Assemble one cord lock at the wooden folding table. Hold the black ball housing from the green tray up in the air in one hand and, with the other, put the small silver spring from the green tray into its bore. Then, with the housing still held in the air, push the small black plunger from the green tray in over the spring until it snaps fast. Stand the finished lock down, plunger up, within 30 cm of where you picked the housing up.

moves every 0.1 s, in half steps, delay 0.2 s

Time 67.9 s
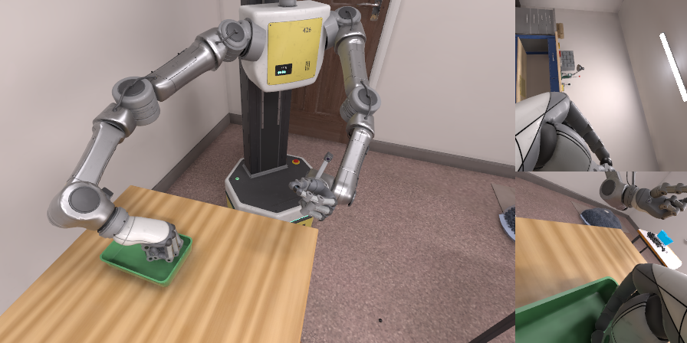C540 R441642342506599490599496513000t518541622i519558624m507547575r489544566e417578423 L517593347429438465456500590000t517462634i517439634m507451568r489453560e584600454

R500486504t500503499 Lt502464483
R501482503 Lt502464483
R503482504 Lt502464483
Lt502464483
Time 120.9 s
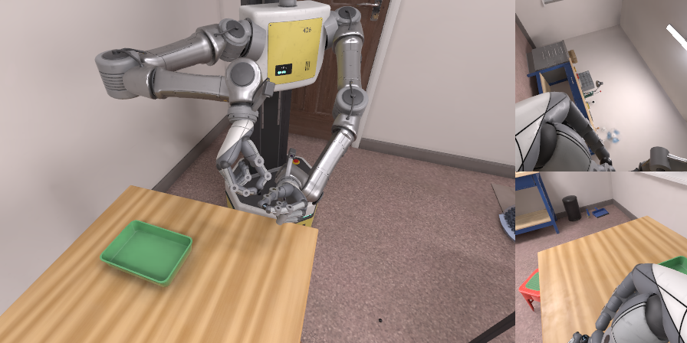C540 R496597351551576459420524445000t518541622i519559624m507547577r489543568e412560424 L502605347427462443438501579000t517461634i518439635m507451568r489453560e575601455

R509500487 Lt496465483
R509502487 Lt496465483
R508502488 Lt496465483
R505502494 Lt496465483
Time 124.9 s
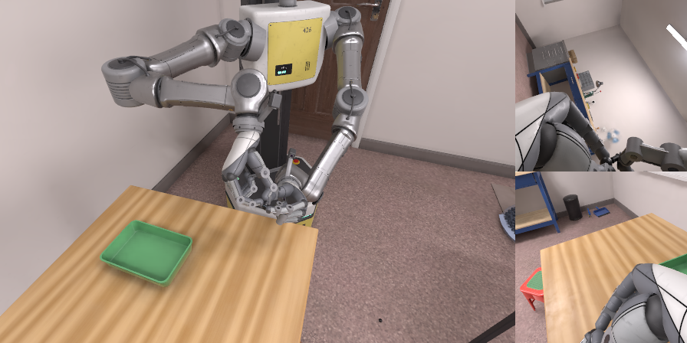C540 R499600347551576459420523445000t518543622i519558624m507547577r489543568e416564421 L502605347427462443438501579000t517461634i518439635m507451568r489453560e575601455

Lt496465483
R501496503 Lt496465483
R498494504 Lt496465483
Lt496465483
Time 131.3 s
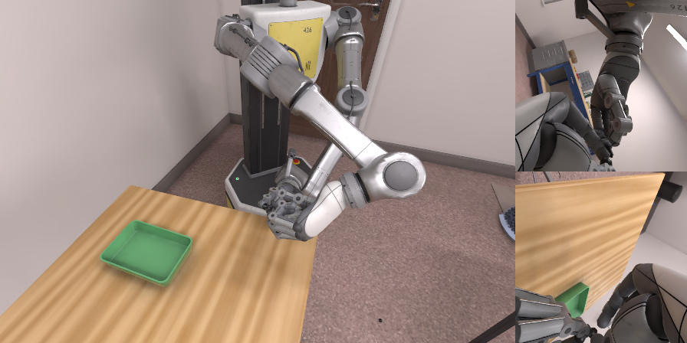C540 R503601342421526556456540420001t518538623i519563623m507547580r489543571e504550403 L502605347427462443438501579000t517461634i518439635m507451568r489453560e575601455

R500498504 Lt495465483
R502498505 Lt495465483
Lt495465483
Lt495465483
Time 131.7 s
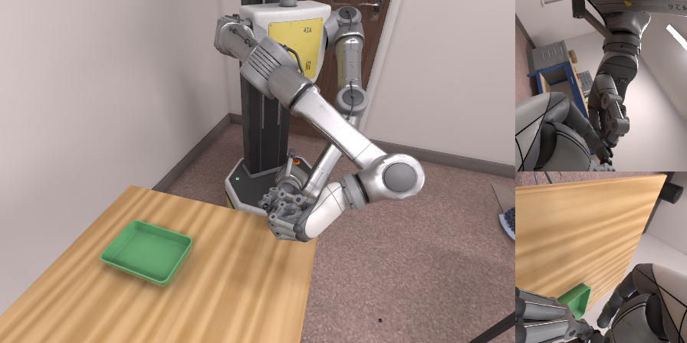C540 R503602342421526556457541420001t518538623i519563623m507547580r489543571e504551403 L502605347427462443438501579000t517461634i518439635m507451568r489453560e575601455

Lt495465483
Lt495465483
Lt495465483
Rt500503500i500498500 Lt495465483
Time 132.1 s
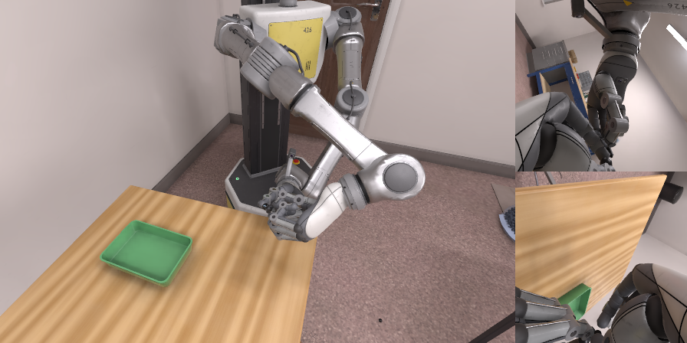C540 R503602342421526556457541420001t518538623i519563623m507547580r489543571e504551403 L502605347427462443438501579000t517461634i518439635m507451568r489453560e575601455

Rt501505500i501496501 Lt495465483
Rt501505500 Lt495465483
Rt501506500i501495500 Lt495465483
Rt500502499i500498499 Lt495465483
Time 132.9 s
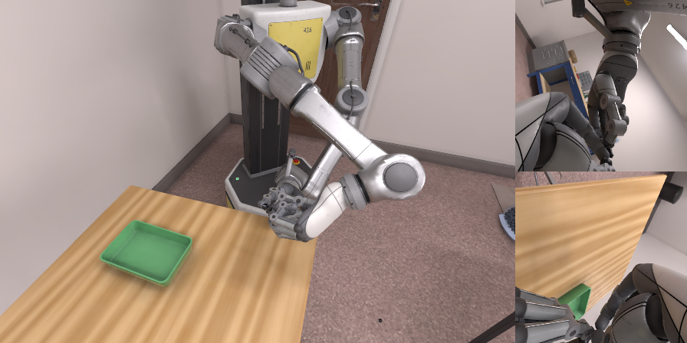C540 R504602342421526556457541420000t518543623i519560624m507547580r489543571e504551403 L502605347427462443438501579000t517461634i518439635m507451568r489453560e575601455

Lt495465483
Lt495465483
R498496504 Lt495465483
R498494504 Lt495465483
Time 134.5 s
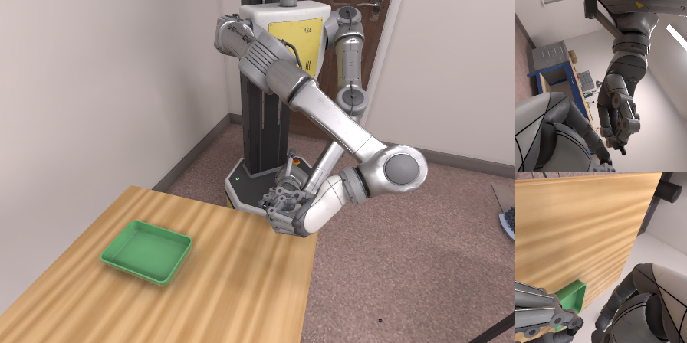C540 R502597342421526556457540420000t518543623i519560625m507547578r489543569e503548403 L502605347427462443438501579000t517461634i518439635m507451568r489453560e575601455

Lt495465483
R500496504498502499500 Lt495465483
R498496504493504496500 Lt495465483
R497494505487508491500 Lt495465483
R497492505480514487500e489484499 Lt495465483
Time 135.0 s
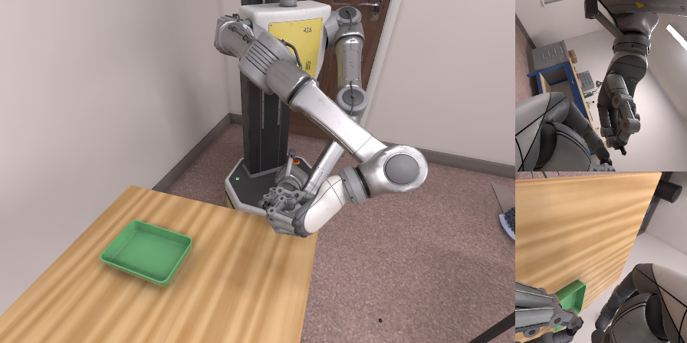C540 R502597342422527556456540420000t518543623i519560625m507547578r489543569e503548403 L502605347427462443438501579000t517461634i518439635m507451568r489453560e575601455

R495490504474518484500e486478497 Lt494465483
R495490504472518484500e478470500 Lt494465483
R495492506473518482500e475464501 Lt494465483
R494492508472520484500e474464502 Lt494465483
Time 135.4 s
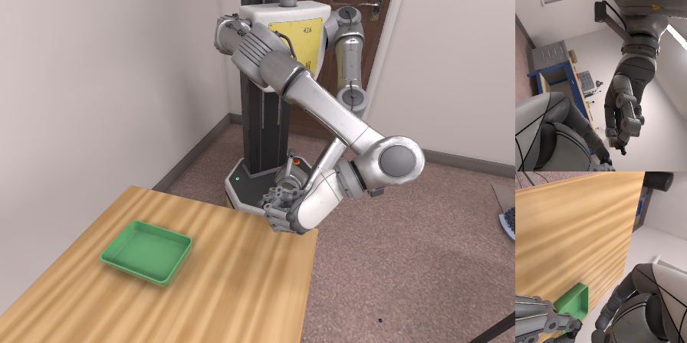C540 R502597342430541558452533419000t518543623i519560625m507547578r489543569e499543403 L502605347427462443438501579000t517461634i518439635m507451568r489453560e575601455

R495490506472520484500 Lt494465483
R496492507472518484500 Lt494465483
R495492506473518482500 Lt494465483
R494492508473518482500 Lt494465483
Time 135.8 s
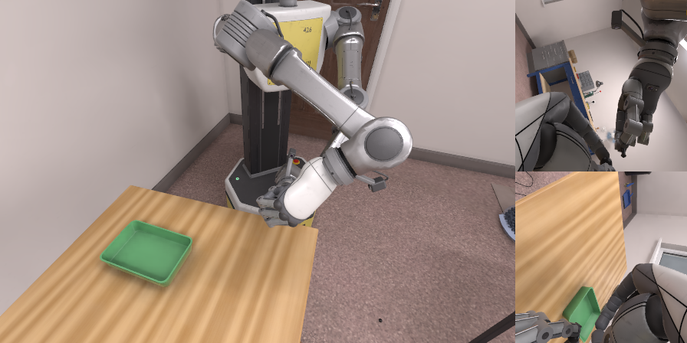C540 R501596342444560557444523420000t518543623i519560625m507547578r489543569e491533403 L502605347427462443438501579000t517461634i518439635m507451568r489453560e575600455

R494492508472520484500 Lt494465483
R495494509472520484500 Lt494465483
R495494509472518484500e460476508 Lt494465483
R494494511472518484500 Lt494465483
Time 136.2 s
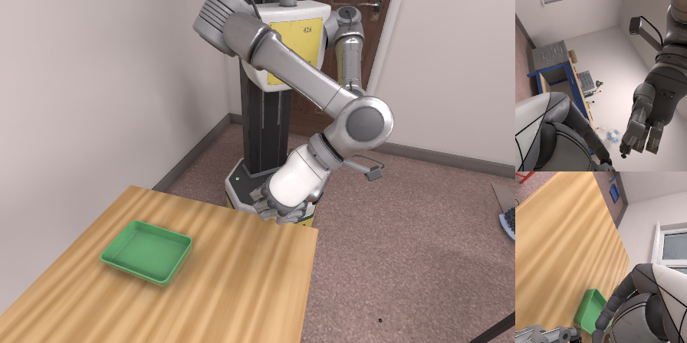C540 R501596343460577549436515425000t518543623i519560625m507547578r489543569e480527404 L502605347427462443438501579000t517461634i518439635m507451568r489453560e575600455

R494494511473518482500 Lt494465483
R495494509473518482500 Lt494465483
R495496509472520484500 Lt494465483
R494498511472520484500 Lt494465483
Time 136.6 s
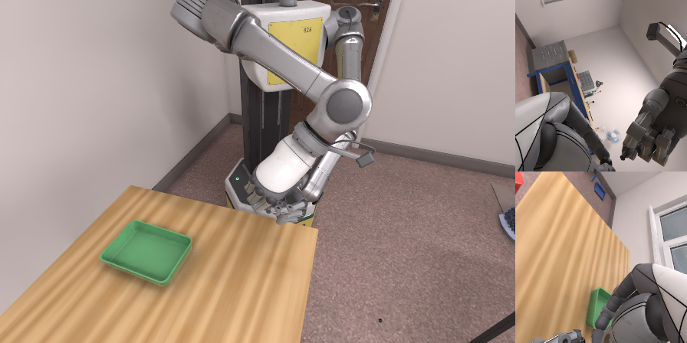C540 R500596344477590536428509431000t518543623i519560625m507547578r489543569e470521406 L502605348427462443438501579000t517461634i518439635m507451568r489453560e575600455

R494496512473518482500 Lt494465482i506534480
R494496512473518482500 Lt494465482
R494498511472518484500 Lt494465483
R496500512472518484500 Lt495465483i505533481
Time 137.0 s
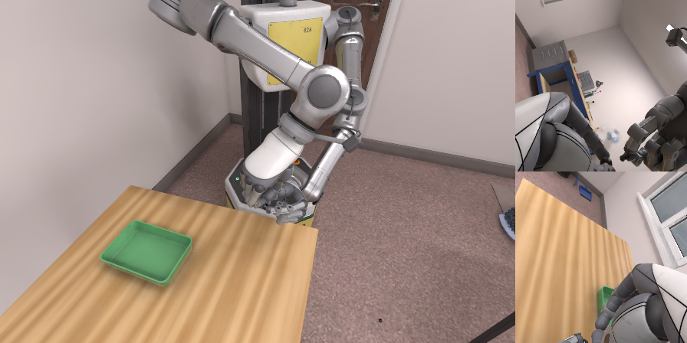C540 R500596345493598519420506441000t518543623i519560625m507547578r489543569e459518409 L502605347427462443438501579000t517461634i518439635m507451568r489453560e575600455

R496500512478516486500 Lt495465483
R497500510481514488500 Lt495465483
R501504507488510492500 Lt495465483
R502506505 Lt495465483
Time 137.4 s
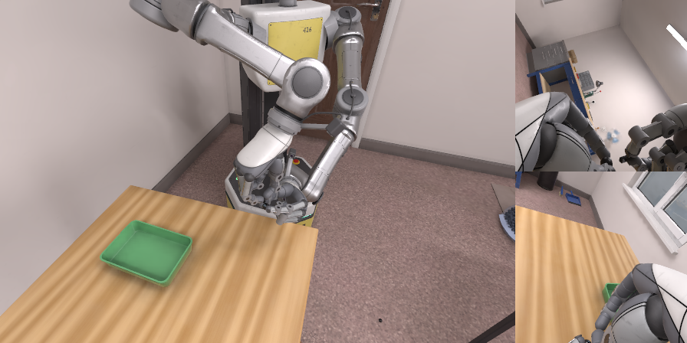C540 R499597346506600500413505450000t518543623i519560625m507547578r489543569e450517412 L502605347427462443438501579000t517461634i519439635m507451568r489453560e575600455

R503504504 Lt495465483
Lt495465483
R501498503 Lt495465483
Lt495465483
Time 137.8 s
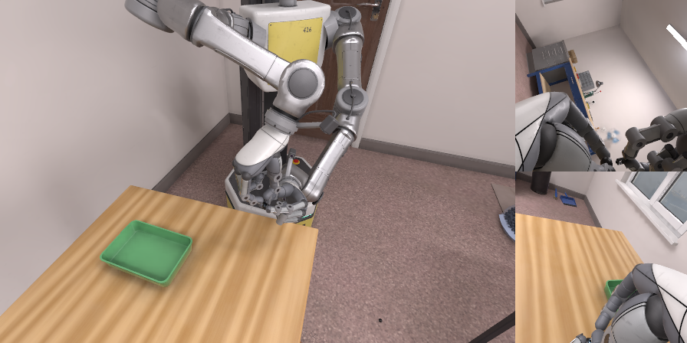C540 R499598346510599494412506454000t518543623i519560625m507547578r489543569e448518412 L502605347427462443438501579000t517461634i519439635m507451568r489453560e575600455

R501498503498500499500 Lt495465483
Lt495465483
Lt495465483
Lt495465483
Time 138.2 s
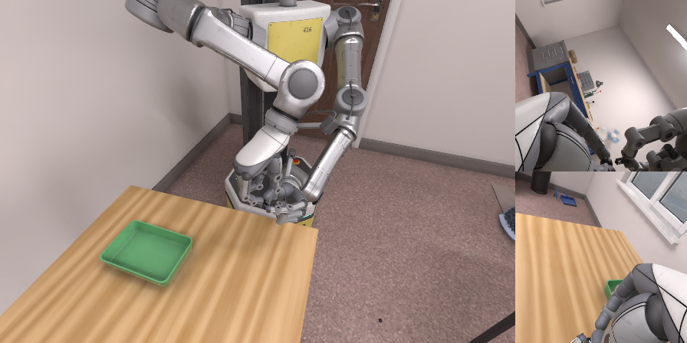C540 R499598346510599494412506454000t518543623i519560625m507547578r489543569e448518412 L502605347427462443438501579000t517461634i519439635m507451568r489453560e575600455

Lt495465483
Lt495465483
R502498501 Lt495465483
Lt495465483
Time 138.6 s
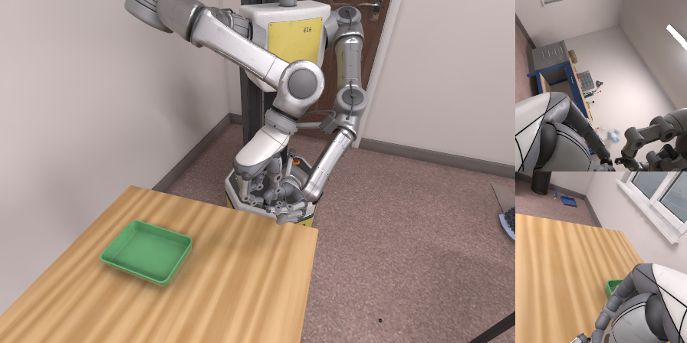C540 R499598346511599494412506454000t518543623i519560625m507547578r489543569e448518412 L502605347427462443438501579000t517461634i519439635m507451568r489453560e575600455

Lt495465483
Lt495465483
Lt495465483
Lt496465483
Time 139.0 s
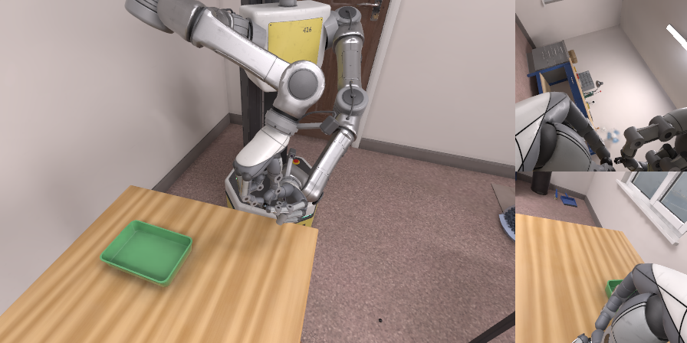C540 R499598346510599494412506454000t518543623i519560625m507547578r489543569e448518412 L502605347427462443438501579000t517461634i519439635m507451568r489453560e575600455

Lt496465483
R501498503500500504500 Lt496465483
R504500502502498510500 Lt496465483
R505500503502496510500 Lt496465483
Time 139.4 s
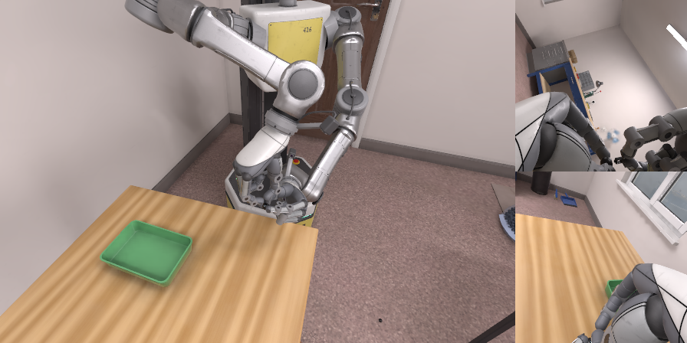C540 R499598346510599494412506454000t518543623i519560625m507547578r489543569e448518412 L502605347427462443438501579000t517461634i519439635m507451568r489453560e575600455

R504502505502498505500 Lt496465483
R503502504 Lt496465483
R501502503 Lt496465483
Lt496465483
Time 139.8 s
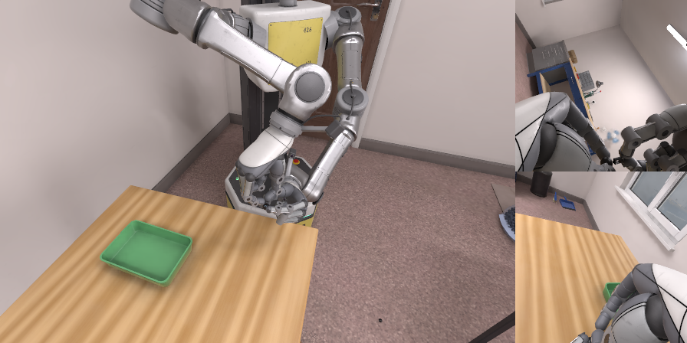C540 R500599346505600495412502452000t518543623i519560625m507547578r489543569e451518411 L502605347427462443438501579000t517461634i519439635m507451568r489453560e575600455

Lt496465483
Lt496465483
Lt496465483
Lt496465483
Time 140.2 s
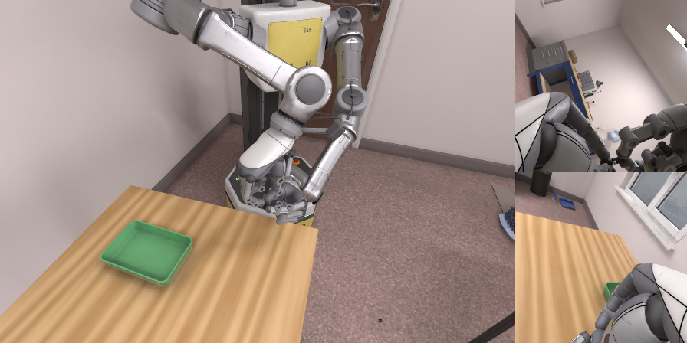C540 R500600346505600495412502452000t518543623i519560625m507547578r489543569e451518411 L502605347427462443438501579000t517461634i519439635m507451568r489453560e575600455

Lt496465483
R500498504 Lt496465483
Lt496465483
R503500504 Lt496465483
Lt496465483
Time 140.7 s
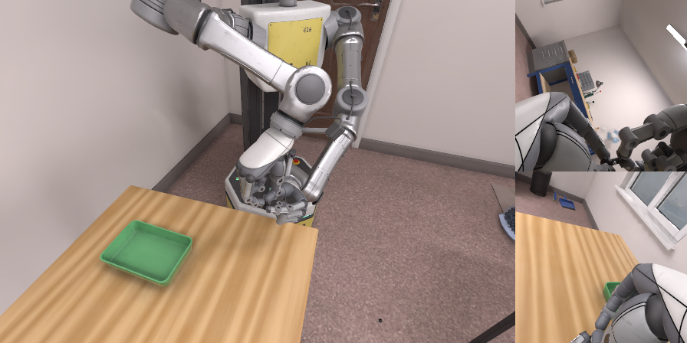C540 R500600346505600495412502452000t518543623i519560625m507547578r489543569e451518411 L502605347427462443438501579000t517461634i519439635m507451568r489453560e575600455

Lt496465483
Lt497465483
Lt497465483
Lt497465483
Lt497465483
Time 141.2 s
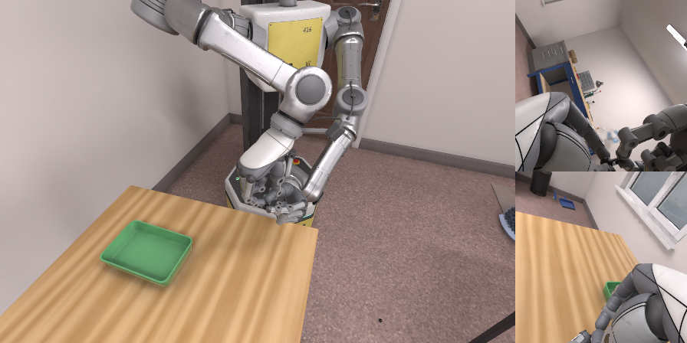C540 R500600346505600495412502452000t518543622i519560625m507547578r489543569e451519411 L502605347427462443438501579000t517461634i519439635m507451568r489453560e575600455

Lt497465483
R501500503499500497500 Lt497465483
R501500503501500494500 Lt497465483
R500498504501502494500 Lt497465483
R501500503 Lt497465483
Lt497465483
Lt497465483
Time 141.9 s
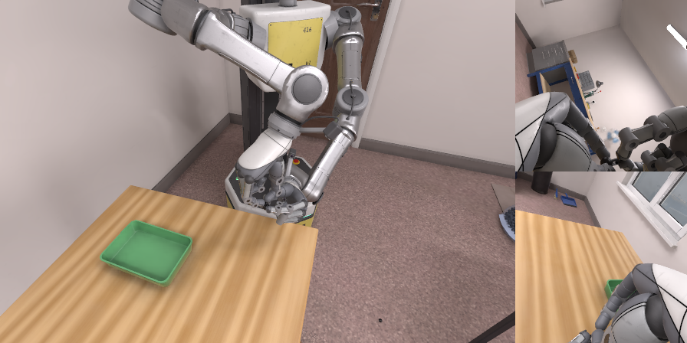C540 R500600347508600496412505453000t518543622i519560624m507547578r489543569e450519411 L502605348427462443438501579000t517461634i518439635m507451568r489453560e575600455

R503500504 Lt497465483
Lt497465483
Lt497465483
Lt497465483
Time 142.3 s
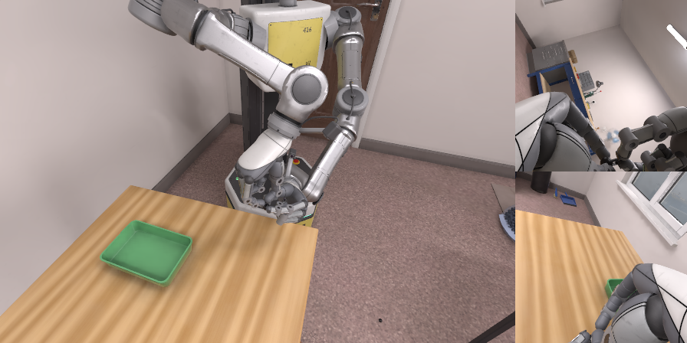C540 R500600346508600496412505453000t518543622i519560624m507547578r489543569e450519411 L502605347427462443438501579000t517461634i518439635m507451568r489453560e575601455

Lt497465483
Rt500503499i501495498m500500498r500501499 Lt497465483
Rt500504499i501495497m500500497r500501497 Lt498465483
R503502504t500504499m500500497 Lt498465483
Rt500504499m500500497r500500497 Lt498465483
R503502504t500504499m500500497r500501497 Lt498465483
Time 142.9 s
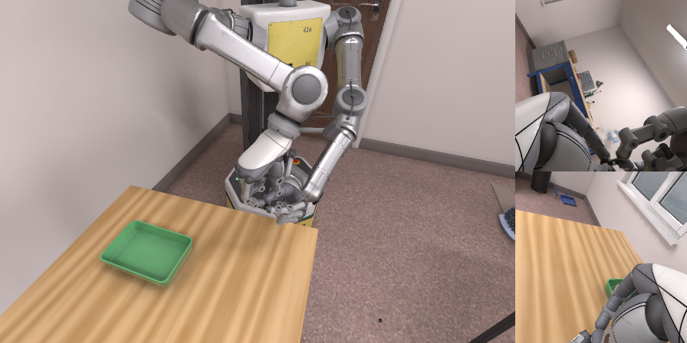C540 R500600346508600496412505453000t518543622i520560624m507547576r489544567e450519411 L502605348427462443438501579000t517461634i518439635m507451568r489453560e575601455

Lt498465483
R503502504 Lt498465483
Lt498465483
Lt498465483
Lt498465483
Lt498465483
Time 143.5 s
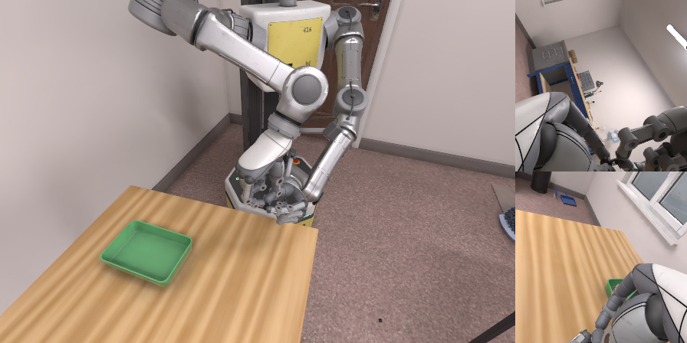C540 R500600347508600496412505453000t518543622i520560624m507547572r489545564e450519411 L502606348427462443438501579000t517461634i518439635m507451568r489453560e575601455

Lt498465483
Lt498465483
Lt498465483
Lt498465483
Lt498465483
Lt498465483
Lt498465483
Lt498465483
Lt498465483
Lt498465483
Lt498465483
Rt499503499m500501499 Lt499465483
Lt499465483
Lt499465483
Lt499465483
Lt499465483
Lt499465483
Lt499465483
Lt499465483
Lt499465483
Rt499503499 Lt499465483
Rt499503499 Lt499465483
Rt499503499 Lt499465483
Rt499503499 Lt499465483
Rt499504499 Lt499465483
Rt499504499 Lt499465483
Rt499504500 Lt499465483
Rt499503499 Lt499465483
Rt499503499 Lt499465483
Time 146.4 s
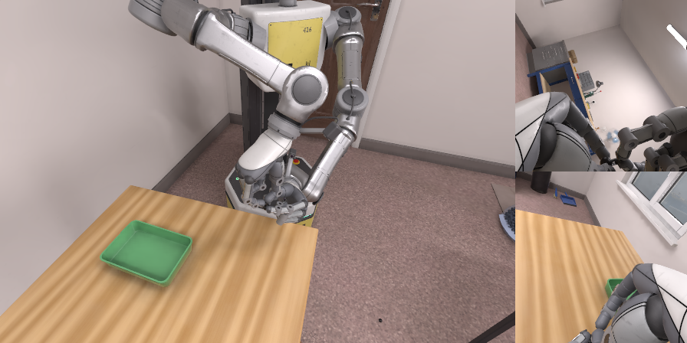C540 R500600347508600496412505453000t518543622i520560624m507548572r489545564e450519411 L502606348427462443438501579000t517461634i518439635m507451568r489453560e575601455

Rt499503499 Lt499465483
Rt499503499 Lt499465483
Rt499503499 Lt499465483
Rt499503499 Lt499465483
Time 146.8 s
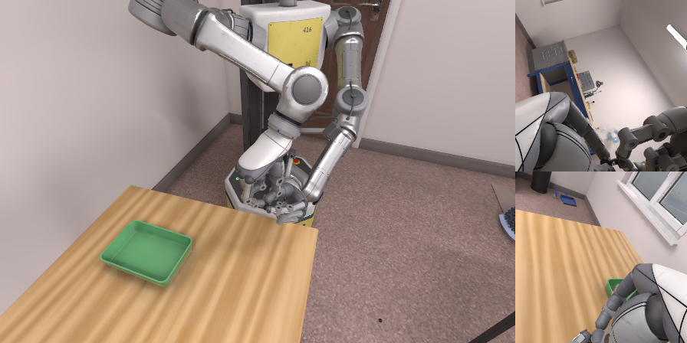C540 R500600347508600496412505453000t518543622i520560624m507548572r489545564e450519411 L502605348427462443438501579000t517461634i518439635m507451568r489453560e575601455

Rt499503499 Lt499465483
Rt499503500 Lt500465483
Rt499504500 Lt500465483
Rt499503500 Lt500465483
Rt499505499i501492497r500500499 Lt500465483
Rt499506498i501491496m500500498r500500498 Lt500465483
R503504504t499506498m500500497r500501497 Lt500465483
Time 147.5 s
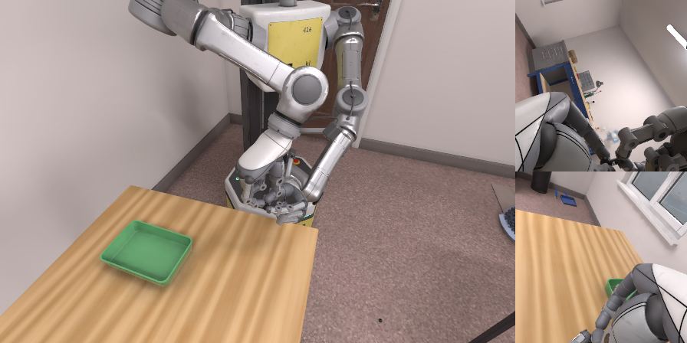C540 R500600347508600496412505453000t518543622i520560624m507548572r489545564e450519411 L502606348427462443438501579000t517461634i518439635m507451568r489453560e575601455

Rt499506498 Lt500465483
R503506504t500506498m500501498 Lt500465483
Rt500506498 Lt500465483
R503506504t499506498r500500499 Lt500465483
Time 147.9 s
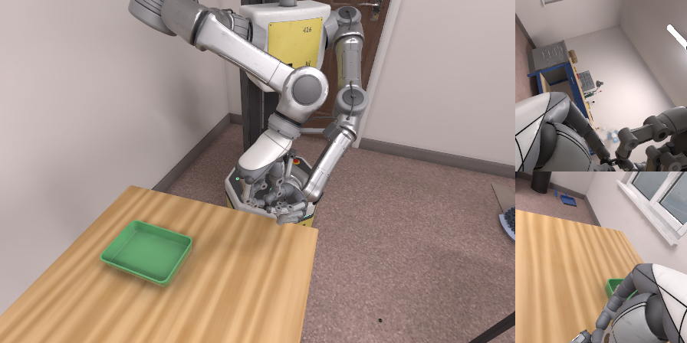C540 R500600347508600495412505453000t518543622i519560624m507548569r489546561e450519411 L502606348427462443438501579000t517461634i518439635m507451568r489453560e575601455

Rt499506498 Lt500465483
Rt499506498 Lt500465483
Rt499506498 Lt500465483
Rt499506498 Lt500465483
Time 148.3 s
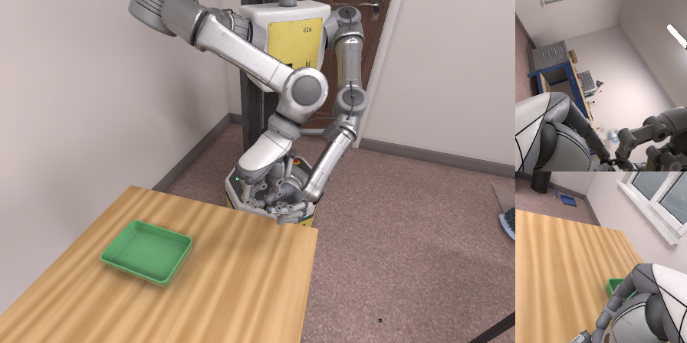C540 R500601346508600495412505453000t518543622i519560624m507549568r489546560e450519411 L502606348427462443438501579000t517461634i518439635m507451568r489453560e576601455

R503504506500498500500t499506498 Lt500465483
R502504505498490499500t499506498 Lt500465483
R502502505497484496500t499506498 Lt500465483
R502502505496482495500t499506498 Lt500465483
R502502505495482497500t499506498 Lt500465483
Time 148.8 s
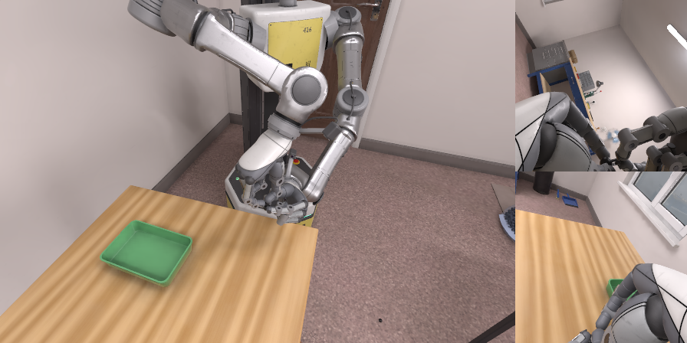C540 R500601347509599495414505449000t518543622i519560624m507549568r489546560e448519412 L502606348427462443438501579000t517461634i518439635m507451568r489453560e576601455

R503504504495482497500t499506498 Lt500465483
R503504504496482498500t499506498 Lt500465483
R502504505496480498500t499506498 Lt500465483
R502504505496482498500t499506498 Lt500465483
